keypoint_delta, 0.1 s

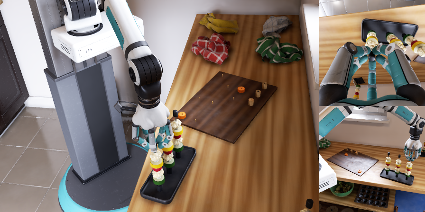R -80 770 866, -1 100 0, 95 1 30, 20, tips 0 -18 145, 16 -6 145, 10 15 145, -10 16 145, -17 -6 146. Base. Camera 1797, -5 59 81, 100 8 0

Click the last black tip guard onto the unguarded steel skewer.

R501490500495501499504501502t500498501i504500501m502502501r498501501l498499501 B500500500
